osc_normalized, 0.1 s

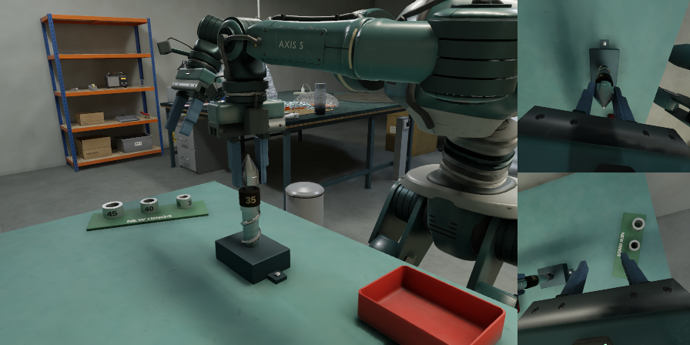R 484 -301 211, 49 5 -87, 10 -100 0, 59. L 453 -68 156, 0 1 -100, -100 9 0, 31. Base. Camera 733 431 333, -49 -82 -28, -85 52 -3

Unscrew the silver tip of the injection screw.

[0.000, 0.000, 0.000, 0.000, 0.000, 0.000, -0.08, 0.000, 0.000, 0.000, 0.000, 0.000, 0.000, 0.99, 0.000, 0.000, 0.000]
